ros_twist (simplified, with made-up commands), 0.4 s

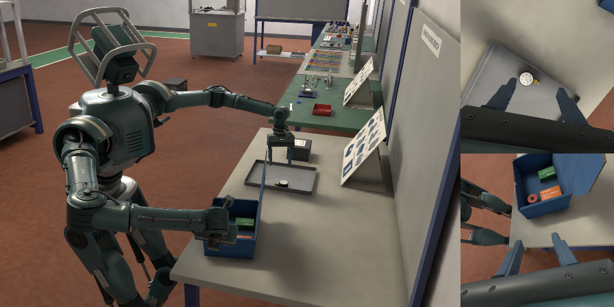R 466 -230 176, -20 63 -75, 98 19 -10, 50. L 530 429 129, 7 -17 -98, -94 -35 0, 71. Base. Camera 777 -1149 903, -26 87 -42, 96 29 1

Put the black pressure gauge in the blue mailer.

right_twist: {linear: {x: 0.000, y: 0.000, z: 0.000}, angular: {x: 0.00, y: 0.00, z: 0.00}}
right_gripper: {position: 0.050}
left_twist: {linear: {x: 0.030, y: 0.037, z: -0.003}, angular: {x: 0.00, y: 0.00, z: -0.32}}
left_gripper: {position: 0.071}
cmd_vel: {linear: {x: 0.000, y: 0.000}, angular: {z: 0.000}}
